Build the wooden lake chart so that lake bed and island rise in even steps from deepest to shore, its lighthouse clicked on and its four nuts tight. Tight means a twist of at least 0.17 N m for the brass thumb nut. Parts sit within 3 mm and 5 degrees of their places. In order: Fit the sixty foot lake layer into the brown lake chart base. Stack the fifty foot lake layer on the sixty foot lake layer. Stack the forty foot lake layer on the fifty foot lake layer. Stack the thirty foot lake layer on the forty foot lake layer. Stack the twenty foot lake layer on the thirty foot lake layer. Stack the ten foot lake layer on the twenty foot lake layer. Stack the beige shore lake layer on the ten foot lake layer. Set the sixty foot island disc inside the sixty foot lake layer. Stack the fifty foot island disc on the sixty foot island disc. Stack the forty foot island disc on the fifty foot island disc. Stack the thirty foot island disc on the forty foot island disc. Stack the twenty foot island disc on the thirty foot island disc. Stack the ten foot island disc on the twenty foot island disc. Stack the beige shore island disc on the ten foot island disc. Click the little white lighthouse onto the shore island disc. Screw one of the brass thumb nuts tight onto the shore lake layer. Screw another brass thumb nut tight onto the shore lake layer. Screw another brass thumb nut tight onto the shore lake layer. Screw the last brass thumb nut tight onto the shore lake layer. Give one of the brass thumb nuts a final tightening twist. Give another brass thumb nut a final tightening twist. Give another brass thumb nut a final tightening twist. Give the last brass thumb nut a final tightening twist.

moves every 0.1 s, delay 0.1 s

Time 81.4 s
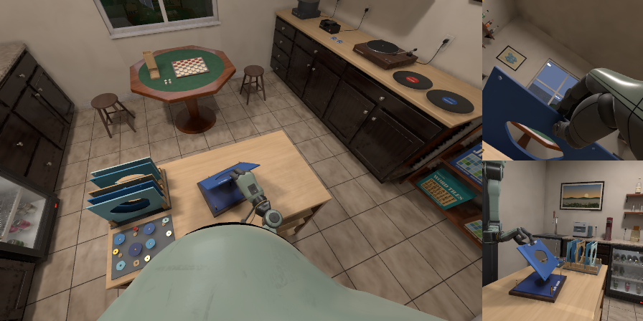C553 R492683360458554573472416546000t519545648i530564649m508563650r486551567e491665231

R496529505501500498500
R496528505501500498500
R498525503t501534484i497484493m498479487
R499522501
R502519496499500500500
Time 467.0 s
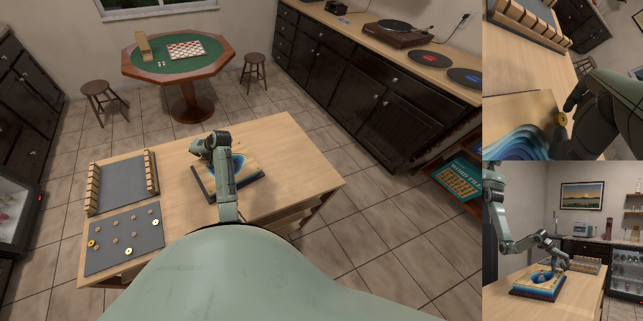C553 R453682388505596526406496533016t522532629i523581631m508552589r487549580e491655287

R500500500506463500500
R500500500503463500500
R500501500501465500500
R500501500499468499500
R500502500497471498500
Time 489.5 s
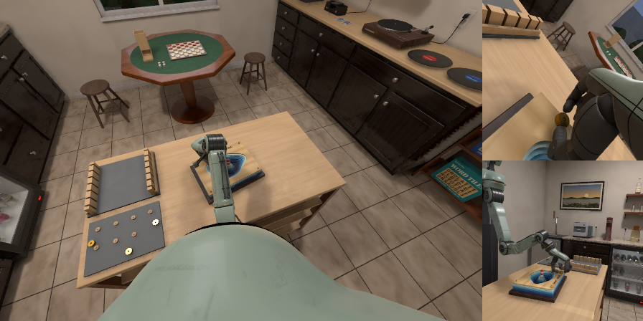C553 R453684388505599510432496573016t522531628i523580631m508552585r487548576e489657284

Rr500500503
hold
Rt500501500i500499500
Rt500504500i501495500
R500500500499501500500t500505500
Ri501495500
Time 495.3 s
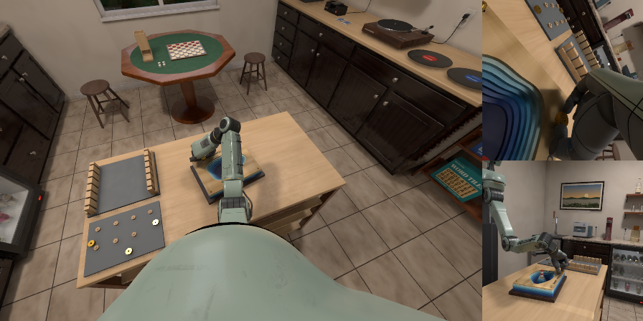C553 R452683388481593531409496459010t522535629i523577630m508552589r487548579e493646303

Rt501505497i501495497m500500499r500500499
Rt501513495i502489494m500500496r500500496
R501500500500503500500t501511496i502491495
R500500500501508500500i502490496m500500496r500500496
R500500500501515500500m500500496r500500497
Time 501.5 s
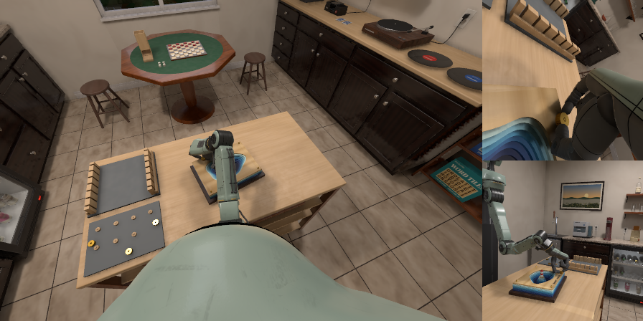C553 R453683388503596528404496526010t520536629i524576631m508554576r487551567e492655288

R500499501500499500500t500498500i500500499
R500499500502495499500t500495500i499504499r500500501
R500499500503489499500t501496500i499506499m500499506r500499506
R500499499504479500500t501498500m500500507
R500500499505471500500i500502500m500500507r500499507
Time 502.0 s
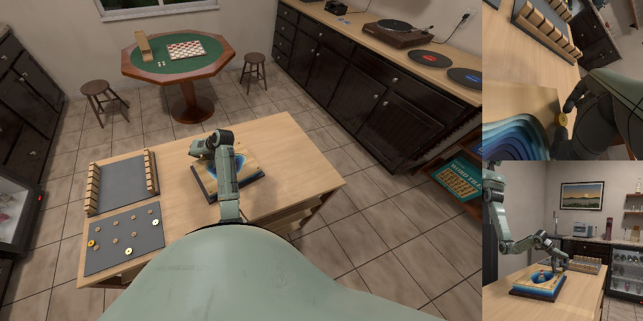C553 R453682388502595531402496518015t521532629i523580630m508553578r487550569e492655289

R500502500504467500500t501500500m499500507r500499507
R500503500502468501500m499499506r500499506
R500502500500476501500
R500501500499485500500m500500502
R500500500499492499500i500499500r500500501
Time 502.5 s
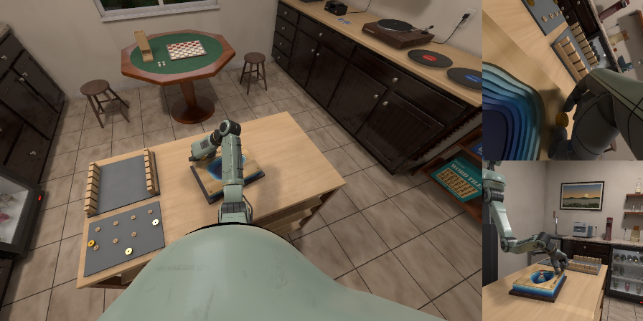C553 R452683388483593533407496464016t522531629i523582630m507552589r487548579e493648301

hold
hold
hold
R499500500500501500500
R499500500500502500500t500504500i500496500
Rt500505500
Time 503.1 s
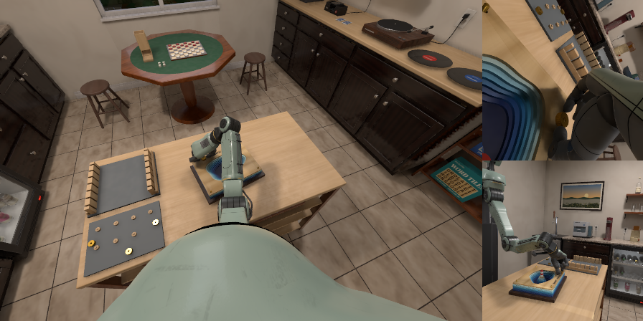C553 R452683388482593531409496458016t522531629i523581630m508552589r487548580e493646303

Ri500496501
Rt500501500i500496500
Rt500497500i500495500
Ri500495500
R500501500500501500500t501502499i501497499
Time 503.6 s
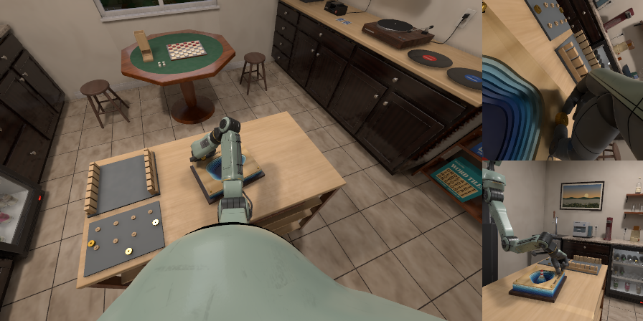C553 R452683388482593531409496459010t522534629i523576631m508552589r487548580e493646303

R501501500501504500500t501511496i502491495m500500497r500500497
R501501500501508501500t502518493i503486492m500500496r500500496
R501500500500515501500t502517492i503484491
R501500500499521500500t503518492i503483491m500500496r500500496
R501500500499524499500m500500496
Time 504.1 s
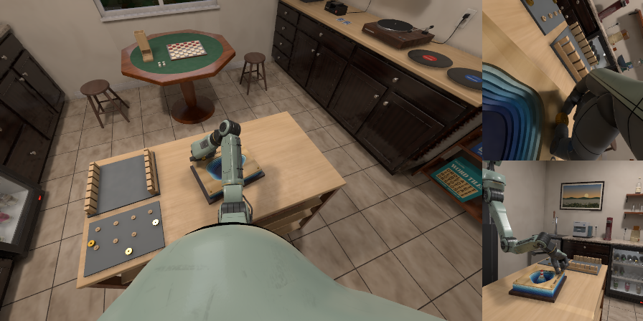C553 R452683388485593534404495472007t521536628i524574630m508552586r487548576e493649298

R501500500498524499500r500500497
R501500501496524500500m500500496r500501497
R501500501495524501500
R501500501496519501500i503482491m500500496r500501497
R501500500497513501500
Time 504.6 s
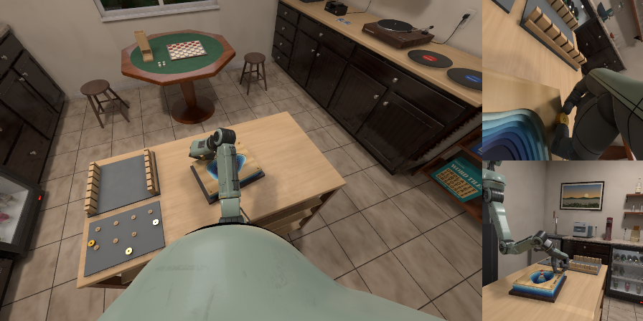C553 R453683388501595531401496516007t520537629i524574630m508553580r487549571e492655289

Rm500501497r500501497
R501501500500502500500
hold
Rr500502499
Rt503513494i502486493r500501500
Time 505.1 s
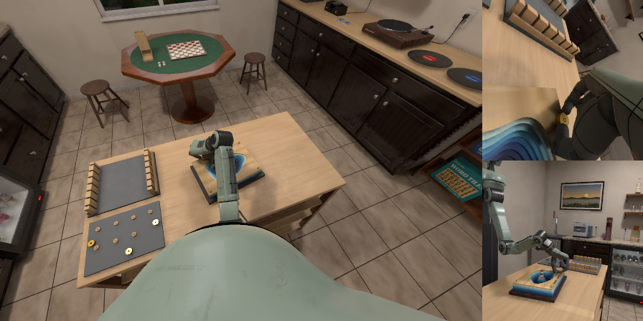C553 R453683388503596528404495527007t520537629i524574631m508554576r487550568e491656287

R501500500t501505498i500495498
R501499500500499500500t500499500i501500500r500499501
Ri500501500r500499500
Rt500499500
R500499500t500499500i500501500
R500498500501499499500t500496500i500502500
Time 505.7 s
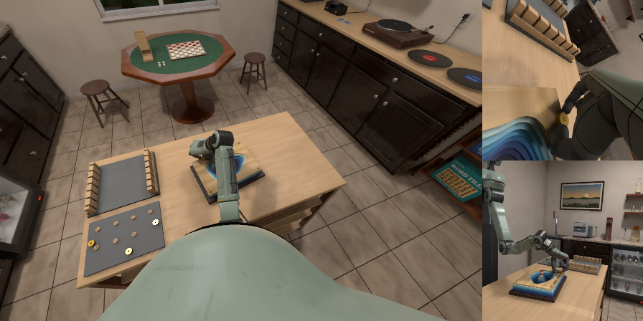C553 R453683388503596528404495526010t520536629i524576631m508554576r487551568e491655287

R500498500502495499500t501494500i499506499m500499504r500499504
R500499500502489500500t502496500i499506499m500499508r500499506
R500500500504480500500t502499500i499503499m500498509r500498509
R500500500506471500500t501501500m500500507r500499507
R500501500504467500500i500499500m500500505r500499505
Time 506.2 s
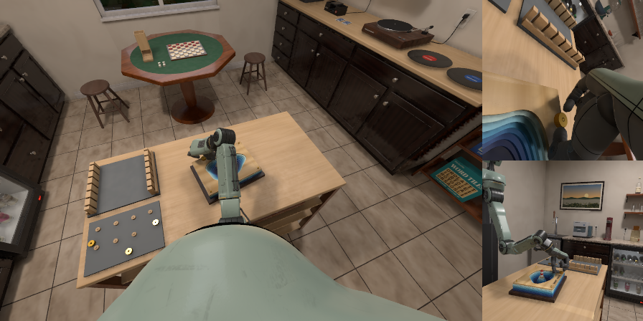C553 R453682388499594533401496509017t522530629i523582630m508552584r487549574e492654290

R500502500502468500500m500501504r500500503
R500502500500475500500
R500501500499485500500
R500500499499493500500
hold
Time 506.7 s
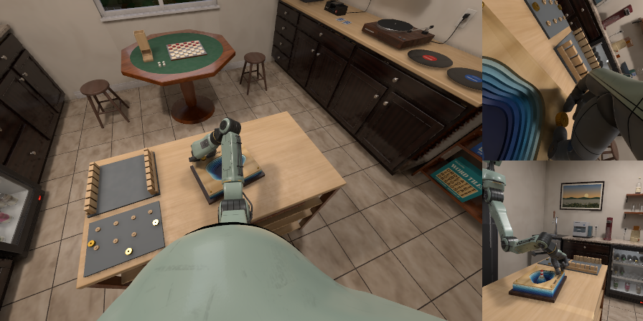C553 R452683388482593532408496460016t522531629i523581630m508553589r487548579e493647302

R500500500
hold
Rt500501500i500499500
Rt500505500i500495500
R500500500500501500500
Ri500495500
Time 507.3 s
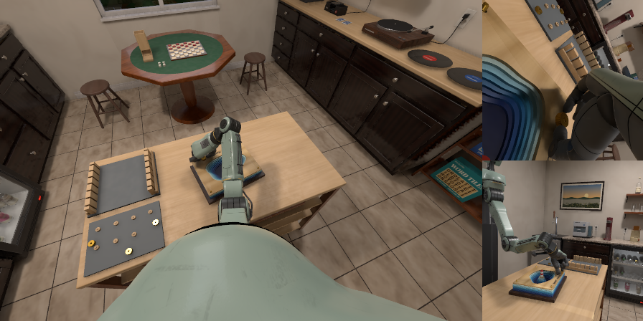C553 R452683388481593531409496459012t522534629i523578630m508553589r487548580e493646303

R500501500500501500500t500499500i500495500
Rt500497500
Rt501501499i501497499
Rt502509496i502491495m500500497r500500497
Rt502517493i503486492m500500496r500500496
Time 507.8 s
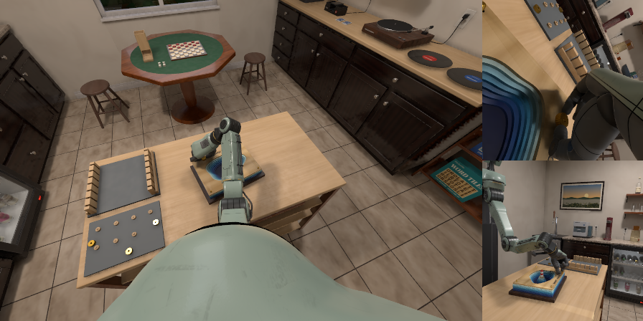C553 R452683388482593532409496460010t522534628i524574630m508553589r487548579e493646303

R501500500501503500500t502516493i503485492
R501499500501508500500t502517493i503483492m500500496r500500497
R501500500500515500500t502517493m500500496r500500497
R501500500499521500500i502482491m500500496r500500497
R501501500499524500500t502518492m500500496r500501497
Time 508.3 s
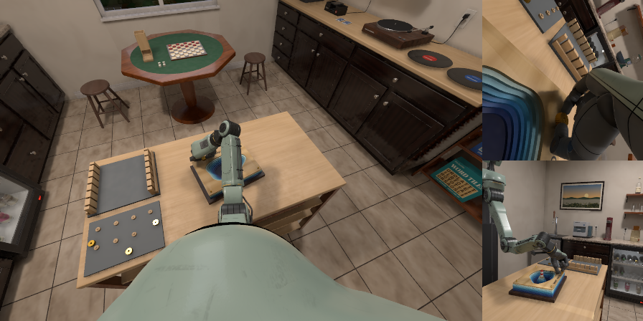C553 R452683388489593534402496479007t521537628i524574630m508553582r487548573e493651297

R501500501498525500500m500500496r500501497
R501501502496525500500t504518491i504481490r500501497
R501501502495524500500t505519490m500500497r500501497
R501501502496519500500m500501497
R501501501497513501500r500501498
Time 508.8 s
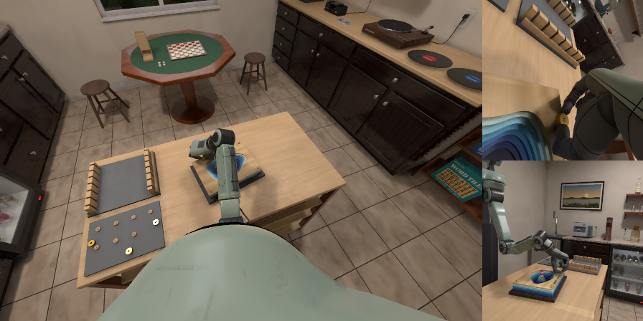C553 R453683388502595530402496519007t519537629i526574630m508553577r487550569e492655289

R502501501498507501500
hold
hold
R501500501t506515493i501486494r500501500
R501499501501500499500t502505498i500495498r500501500
Rt499500500i500500499r500499500
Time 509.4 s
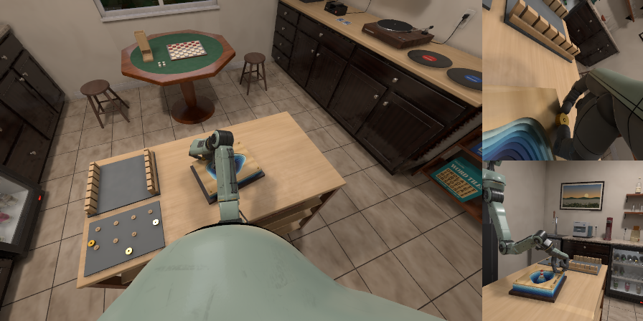C553 R453683388503596528404495527007t518537629i526574631m508554576r487551567e491655288

Rt500499500i500500499r500499500
R501499501500500500500t500499500i500501500
R500499501500499500500t500498500i500501500
R500499501501495500500t500496500i500503500
R500499501503490500500t502494500i499506500m500499504r500499504
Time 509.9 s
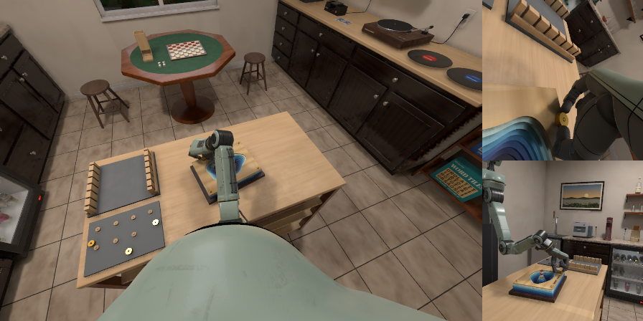C553 R453683388503596529403496525011t517535629i526576631m508554576r487551568e491655288

R501499500505480500500t503497500i497506500m500499507r500499506
R500500499505470499500t503499500i497503500m500501508r500499508
R500501500504467500500t503501500m500500507r500499507
R500502500502468501500i499499500m500500506r500499506
R499502500500475500500m500499505
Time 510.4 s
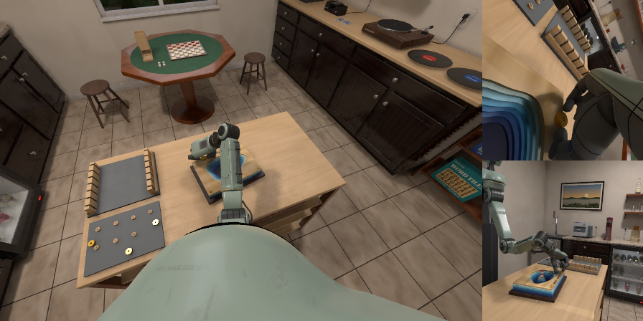C553 R452683388488593535403496478017t521531629i523582631m508553585r487549577e493651295

R499501500499484500500
R500501499499493500500
Rm500500501
Rt501500500
hold
Rt501501500i500498500
Rt501505500i501495500
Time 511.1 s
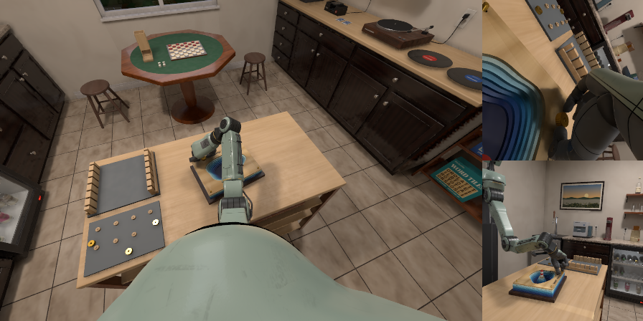C553 R452683388481593531409496458016t522532629i523581631m508552590r487548579e493646303

R500500500500501500500i501495500
Rt500504500i501495500
R500501500500501500500t500497500i501495500
Rt500500499i500497499
Rt501508496i501491495m500500497r500500497
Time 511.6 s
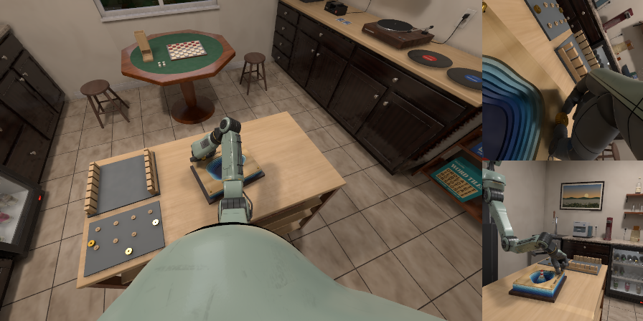C553 R452683388481593531409495460011t522534629i524575631m508552590r487548579e493646303

R500501501t502516493i503485491m500500496r500500496
Rt501517493i503484491
R500499500501502500500t501513495i502486494m500500496r500500497
R500500500501506500500t500509497i501490496m500500496r500500497
R500500501500512500500t501506497i502492497m500500496r500500497
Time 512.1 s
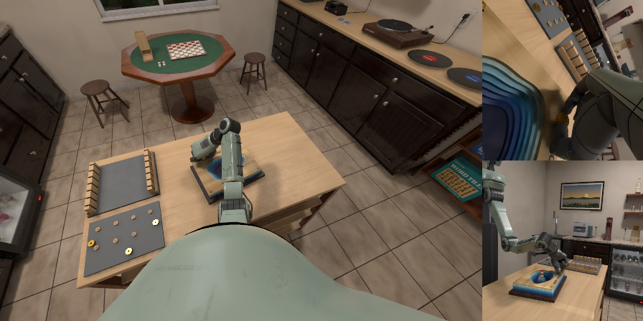C553 R452683388483593533408496462008t522536628i524574630m508553584r487548575e493647302

R500500501500517500500t501508497i501491497m500500496r500501497
R501500501499520500500t501507497i501492497m500500496r500501497
R501500500498521500500i501491497r500501497
R501500500498521500500t502510496i502489495m500500497r500501497
R501500500497521500500t502512495i502488494m500501497
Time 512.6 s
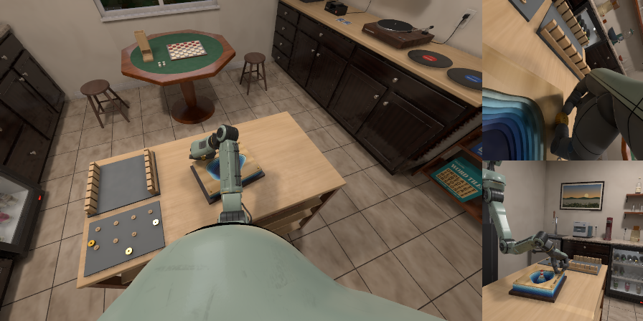C553 R452683388495594534400496495007t521537628i524573630m508553578r487550570e493652294

R501500500496521501500t504514494i503486493r499501498
R501500500495520501500t505516492i503484492m500501499r499502499
R501500500496515501500t506518491i503483491
R501501500498510501500i503482491
hold
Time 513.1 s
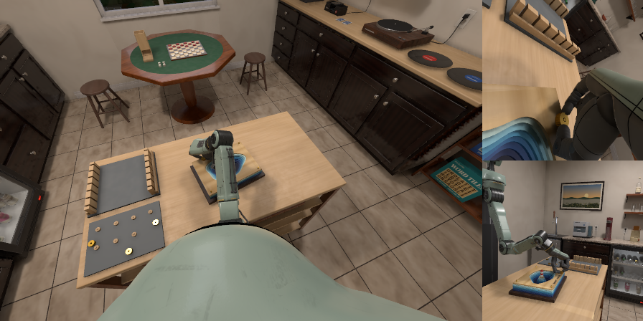C553 R453683388504596528404496528007t518537629i524573630m508554576r486552567e491655288

R501500500499502500500
hold
hold
R501500499500499500500t505514493i501486493
R501499499t502505498i500495498
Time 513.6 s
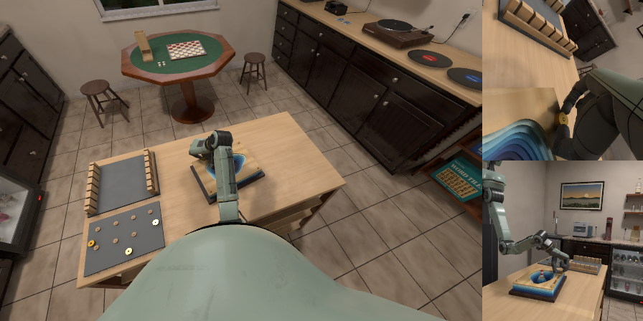C553 R453683388504596527405496531007t519537629i525574630m508554576r486552567e491655287

R501499499500499500500t500499500i501500500
Ri501500500
R500499500t500499500i500501500
R500499500500499500500t501499500
R500499500502495499500t501496500i500502499
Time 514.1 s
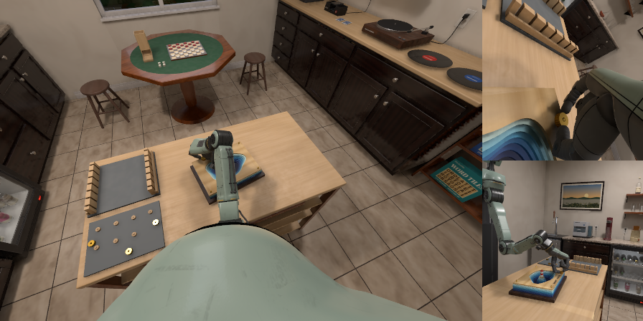C553 R453683388504596527405496530010t518535629i525576631m508554576r486552567e491655288

R501499500503489499500t502493501i499506499m500499504r500498503
R501499499505478500500t502496499i498507499m500500507r501497507
R500499499506469500500t503499499i498504500m500500507r501497508
R500501500505466500500t502502499i499500500m500500507r500498507
R500503500503467500500m500499506r500500505
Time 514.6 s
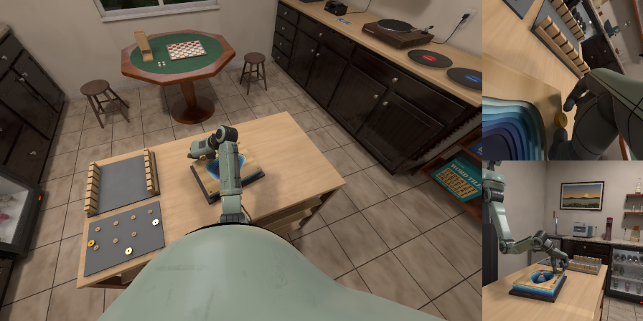C553 R452682388493593535400496492018t521530629i523582630m508553583r487549575e493653292

R499503500500474500500m500499505
R499501500499483500500m500500503r500500502
R500500500499492500500t501500500
Rm500500501
hold
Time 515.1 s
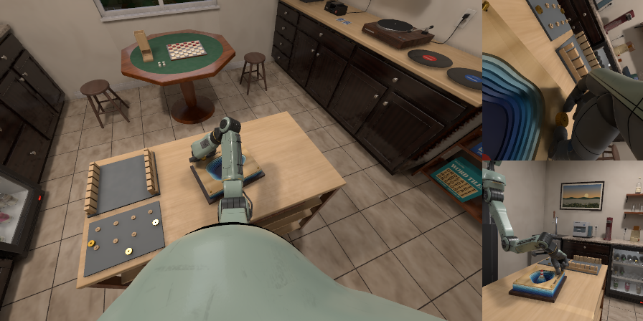C553 R452683388481593531409496458016t522532628i523581630m508553589r486548579e493646303

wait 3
Rt500503501i500498501
R500500500500501500500t500504500i500496500
Rt500504500i500495500
R500500500500501500500t500503500i500495500
Rt500497500i501495500
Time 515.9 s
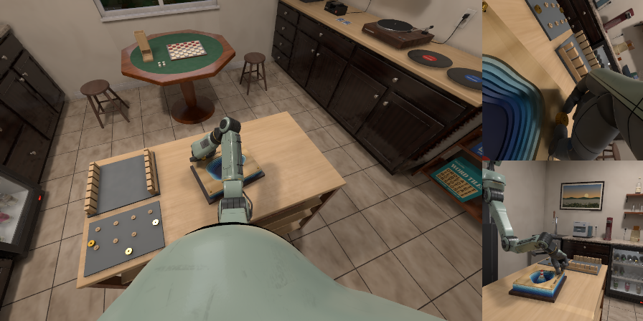C553 R452683388482593531409496459011t522535629i523577630m508552590r486548579e493646303

Rt500501499i500497499
Rt501508496i502491495m500500497r500501498
Rt502516493i503486492m500499496r500500496
R500500500500503500500t501512495i502488494
R500500500501506500500t500508498i501491497m500500496r500500497
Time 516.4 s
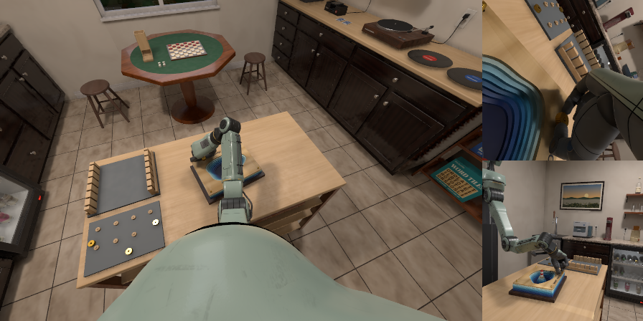C553 R452683388482593532408496460008t523536627i524574630m508552586r486549576e493646303

R500500500501512500500t501507498i501492497m500500496r500500497
R500500500500518500500m500500496r500500497
R500500501499521500500m500500496r500501497
R500500501498521500500m500500496r500501497
R501500501497521500500t502508497i501492497m500500496r500501497
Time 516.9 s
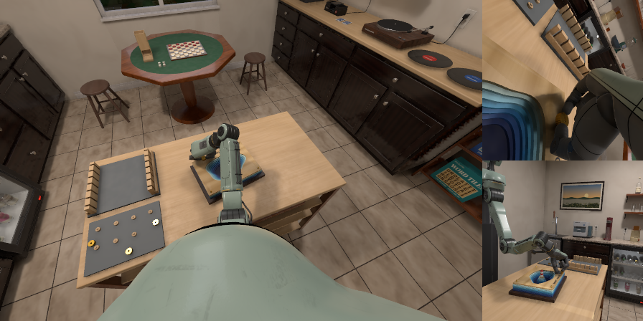C553 R452683388492593535401496489007t521536628i524574630m508552580r486549572e493651295

R501500500496521501500t502509496i501491497m500501497r500501497
R501501500496521501500t503511495i502490496
R501501500496520501500t503513494i502488494m500502499r500501498
R501501500496515501500t504515493i502486493m500501499r500501499
R501501500497510500500t506517492i503484492m500501499r500501499
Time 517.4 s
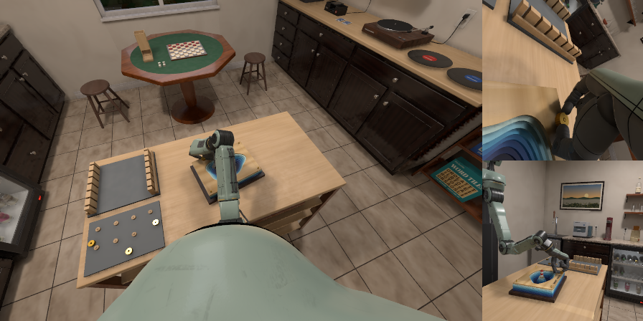C553 R453683388503596528404495526008t519537629i524574630m508553576r486551568e492655288

R501500500499506500500t506518491
Rt507518491
hold
hold
R500500499500499499500t503509496i500491496
R500499499t499500500i500499500
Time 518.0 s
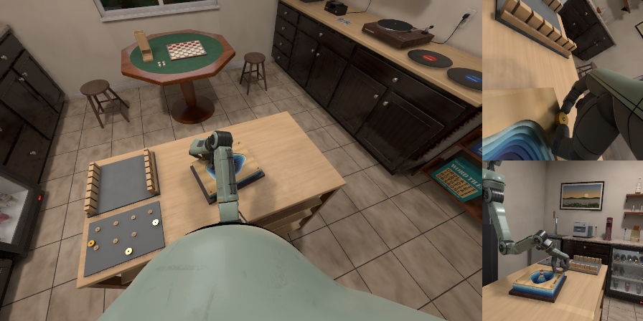C553 R453683388504596527406495533008t520537629i526574630m508554576r486551567e491656287

R501499499500499500500t500499500i500501500
R501498499500499500500
R500499500t501499500i500501500
R500499501500499500500t501498500
R500499500502495500500t501494500i500505499m500500501r500500501
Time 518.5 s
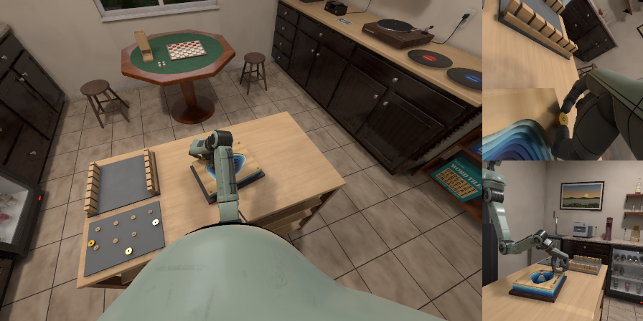C553 R453683388505596527405496532010t519535629i526576631m508554576r486551567e491656287

R500499500503488499500i499506500m500499506r500498506
R500500499505478499500t502498500i498505500m500498509r500497508
R500499500507469500500i498501500m500498509r500497508
R500502500505465500500i498500500m500500507r500499506
R500502500503465500500m500500505r500500504
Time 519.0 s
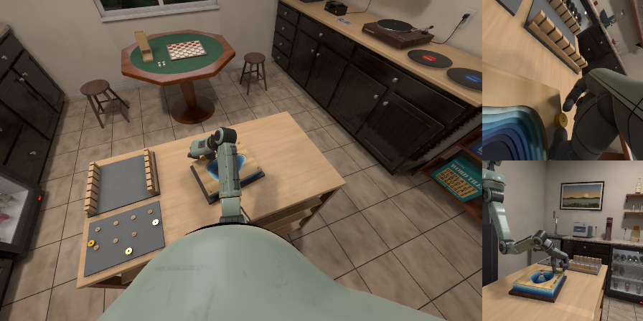C553 R452682388496594534400496500017t521531629i524582630m508552584r486548575e493653292

R500502500501473500500
R500501500499483500500
Rr500500501
R500500500499498500500
hold
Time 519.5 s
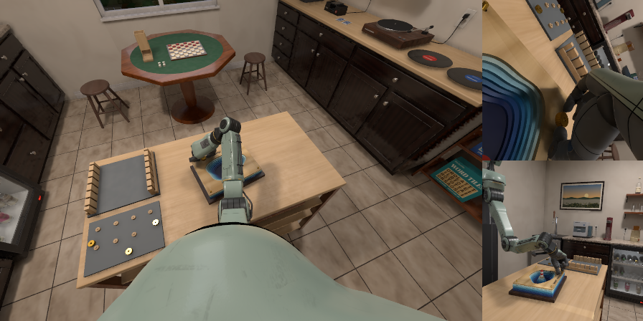C553 R452683388481593532409496458016t522531629i523581630m508552589r486548579e493646303

hold
R500500500500501500500t501502500i500498500
R500501500500502500500t500505500i500495500
Rt500505500
R499500500i500495500
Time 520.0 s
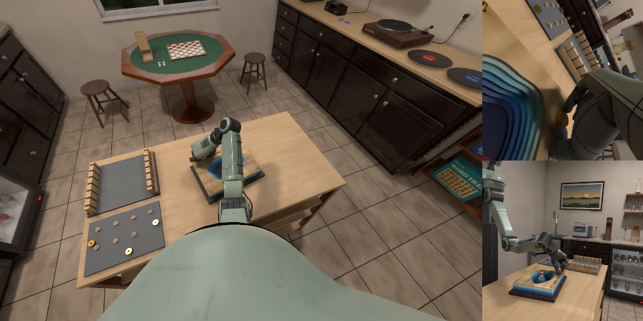C553 R452683388482593532409496459012t522534629i523578630m508552589r486548580e493646303

Rt501497500i501495500
Ri500499500
Rt501505497i501495497m500500499r500500498
R501501500500501500500t501513495i502489494m500500496r500500496
R501500500500504500500t501516494i502486493
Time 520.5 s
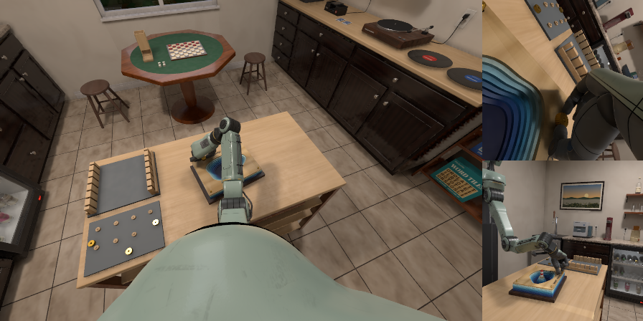C553 R452683388482593532409496460009t523535628i524574630m508552589r486548579e493646303

R500499500501508500500t501509497i502491496m500500496r500500496
R500500500501515500500t501507498i501492497m500500496r500500497
R500500500500521500500t502508497i502491497m500500496r500500497
R501500501498524500500t502510496i502490496m500500496r500501497
R501500501497524500500t503512495i502489495m500500496r500501497
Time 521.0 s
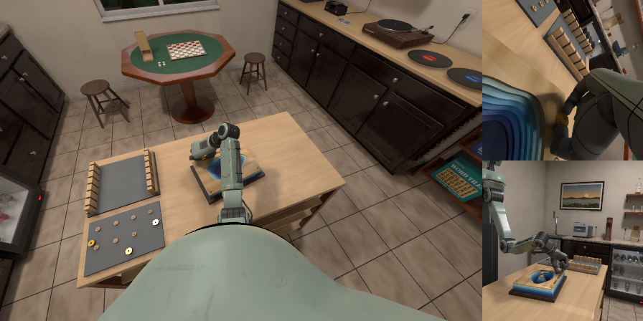C553 R452683388491593535401496485007t521536628i524573630m508552582r486548573e493651296

R501501500496524500500t504513494i502487494m500500496r500501497
R501501500495524500500t504515493i502485493m500501497r500501497
R501500500496519500500t505517491i503484491m500501498
R501501500497512501500m500502498r500501498
R501501499498506501500i502484492r500502499
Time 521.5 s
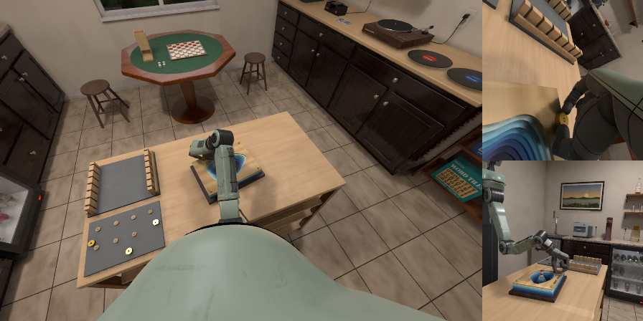C553 R453683388503596529403496524007t519537629i526573630m508553577r486550569e492655288

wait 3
R501501500t506513494i502487494
Rt502505498i500495498
Rt500499500i501500500
Ri500501500
Rt500499500
